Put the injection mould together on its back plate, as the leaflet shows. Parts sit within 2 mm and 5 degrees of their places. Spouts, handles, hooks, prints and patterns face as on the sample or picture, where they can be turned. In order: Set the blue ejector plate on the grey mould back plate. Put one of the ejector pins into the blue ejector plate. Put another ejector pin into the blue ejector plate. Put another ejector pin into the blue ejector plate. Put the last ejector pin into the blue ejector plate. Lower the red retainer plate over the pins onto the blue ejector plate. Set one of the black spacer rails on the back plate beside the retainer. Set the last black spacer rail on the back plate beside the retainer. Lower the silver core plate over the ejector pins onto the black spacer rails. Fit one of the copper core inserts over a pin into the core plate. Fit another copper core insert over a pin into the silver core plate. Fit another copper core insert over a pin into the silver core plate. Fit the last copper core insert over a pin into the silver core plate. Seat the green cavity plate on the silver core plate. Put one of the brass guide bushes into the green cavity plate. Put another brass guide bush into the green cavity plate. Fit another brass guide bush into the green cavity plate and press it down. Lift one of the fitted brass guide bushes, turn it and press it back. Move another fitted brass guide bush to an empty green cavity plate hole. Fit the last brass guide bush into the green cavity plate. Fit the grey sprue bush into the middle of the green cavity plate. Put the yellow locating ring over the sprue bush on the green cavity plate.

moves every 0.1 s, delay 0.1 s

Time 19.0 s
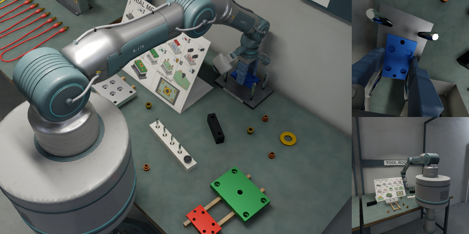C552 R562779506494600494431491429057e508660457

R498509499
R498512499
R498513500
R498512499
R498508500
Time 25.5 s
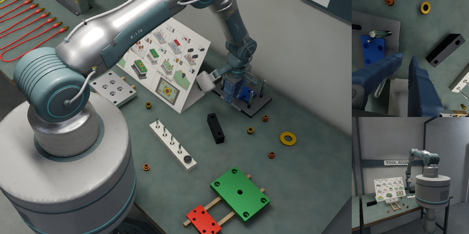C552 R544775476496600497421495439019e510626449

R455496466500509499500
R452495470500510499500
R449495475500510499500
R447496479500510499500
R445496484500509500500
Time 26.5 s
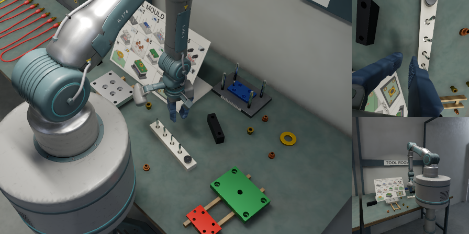C552 R493771456500600499405500468019e492612459

R470497502501504500500
R481498502
R492499501501501501500
hold
hold
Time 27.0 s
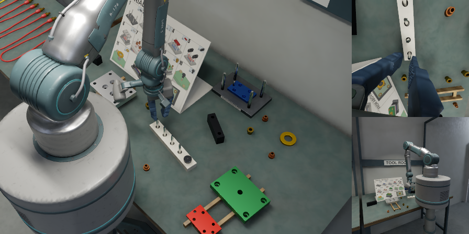C552 R482771458500600500404500473019e486611463

hold
R499499499
hold
hold
R500500499
hold
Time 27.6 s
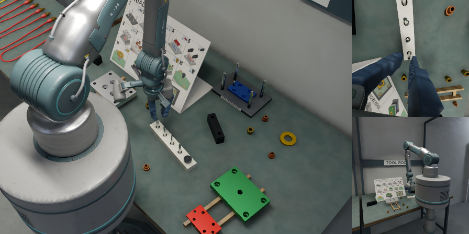C552 R482771457500600500404500473019e486612463

hold
hold
R499502499
R499506499
R499511499
R499514499
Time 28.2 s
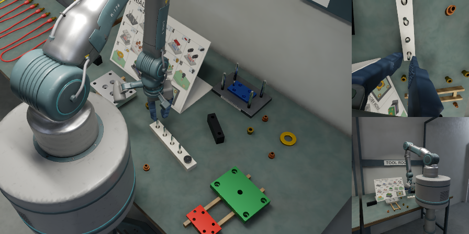C552 R482773457500600500404500473019e487614465

R499516499
R499516499
R500513499500500499500
R500509498
R500504499
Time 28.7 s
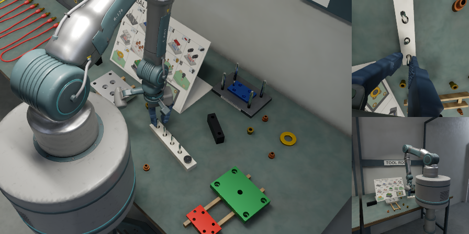C552 R482781457500600500404500473019e488622467

hold
R501499500
R500499499500500500481
R500499499
hold
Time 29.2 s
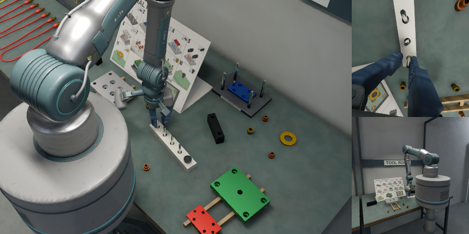C552 R482782457500600500404500473013e488623467

hold
hold
hold
R500496499
R500493499
R500488499
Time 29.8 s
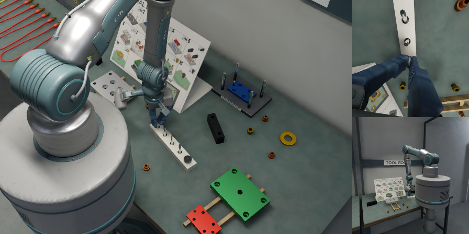C552 R482781457500600500404500473006e488622467

R499484499
R499482499
R501483499
R508485498
R517487497500499501500
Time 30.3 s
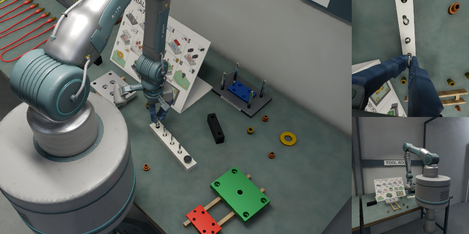C552 R483773457501600500404500473006e487614464

R530489497500498501500
R542491498500497500500
R551492500500496499500
R555493502500496499500
R556493506500496500500
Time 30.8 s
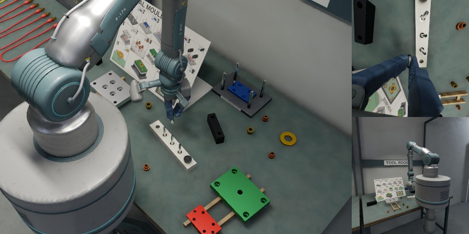C552 R502769457500600500405499468006e499610452

R556493509500496500500
R555493513500496499500
R554493516500495499500
R552493521500495499500
R551493525500496499500
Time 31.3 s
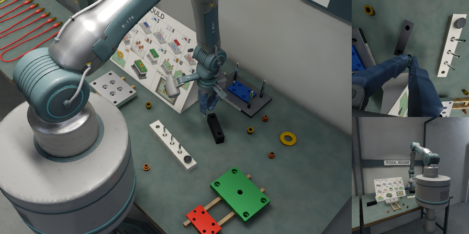C552 R533766465499600499408499460006e506612445

R549492529501496498500
R546493532501496499500
R543492536500495499500
R541493538500496499500
R538493541501496499500
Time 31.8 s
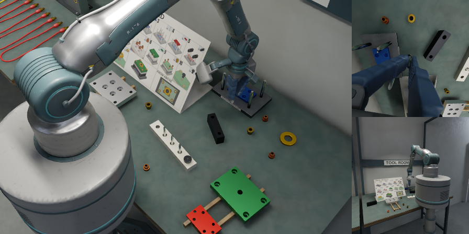C552 R554763480499600499411499454006e510623447

R535495541501496499500
R528499537501496499500
R521505530
R512512519501499499500
R506518510501499499500
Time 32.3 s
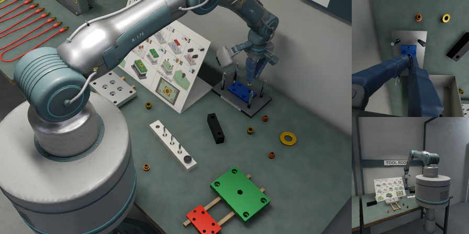C552 R570765499500600499414499449006e512641452

R501520503
R500518500
R499513499
R499508499
hold
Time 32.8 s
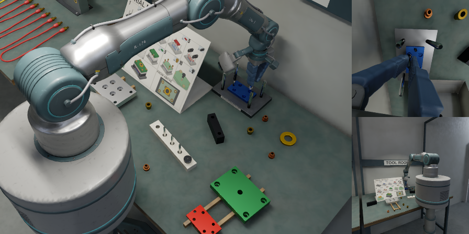C552 R571774499500600500414500449006e512649452

R499499500
hold
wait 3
R498498499
hold
hold
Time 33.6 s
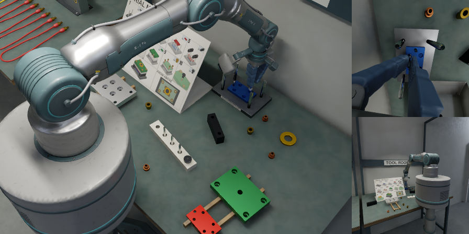C552 R571774500500600500414500449006e512649452

hold
R499499500499500500500
R499501500
R498503500499500500500
R498504499499500500500
R499505499
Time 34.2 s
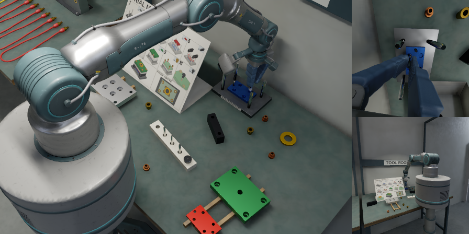C552 R570775500500600499414499449006e512651453

R499505499
R499504499
R499502499
R498501499
hold
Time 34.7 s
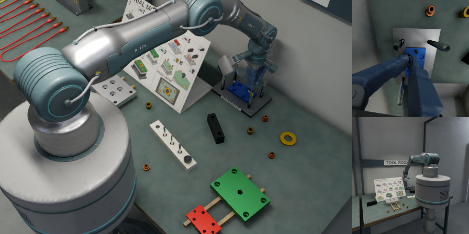C552 R571777500500600498414499449006e512654453

hold
R499499499
hold
hold
hold
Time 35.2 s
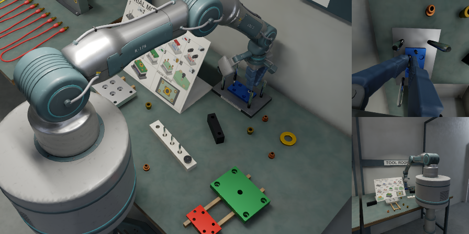C552 R571778500500600498414499449006e512654453

R499498500500500500510
R499498500500500500506
hold
hold
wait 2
R498498499
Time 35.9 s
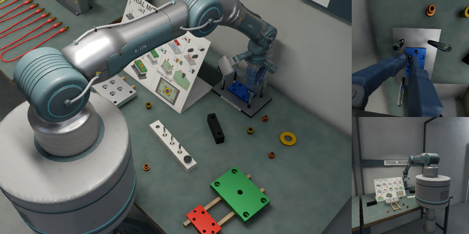C552 R571778500500600498414499449012e512655453

R498497499
R498493499
R498488498
R497476498
R496466496500501500507
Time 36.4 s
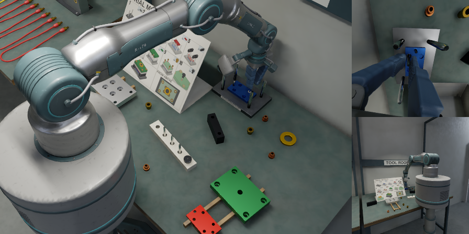C552 R570774499500600498414499449012e512649453

R493465489500502500500
R488473479500503500500
R481484467500505500500
R474492458500507500500
R467498453500508500500
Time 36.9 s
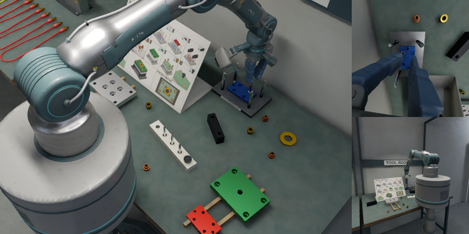C552 R565763490501600499411500454019e511628448

R463500453500509500500
R459501455500509501500
R457501458500509501500
R454501462500509501500
R451501465499509501500
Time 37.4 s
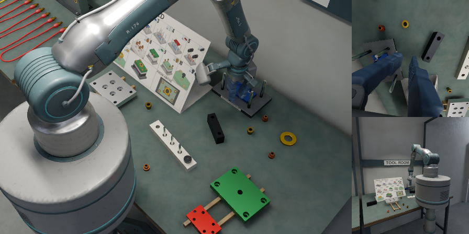C552 R543763466501600500405501469019e509612442

R448501469499509501500
R446501473500509501500
R443501477500509501500
R442502480500509501500
R441502485500509500500
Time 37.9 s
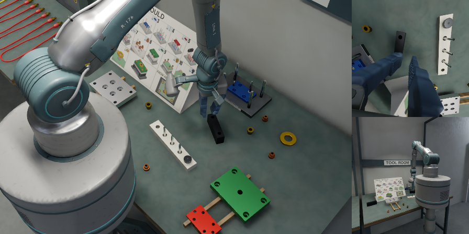C552 R516764452500600500401500485019e504606443

R442502489500509500500
R445502493500508500500
R452504496500506501500
R464507497500504501500
R478510499500503501500
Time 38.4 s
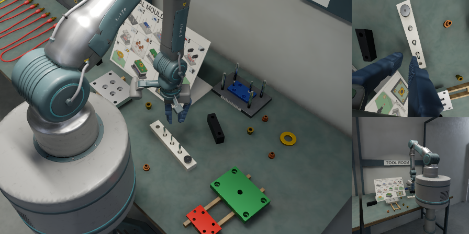C552 R492766449501600500400501497019e495607454

R490511499
R496510499
R499507499
R500504499
R500502499
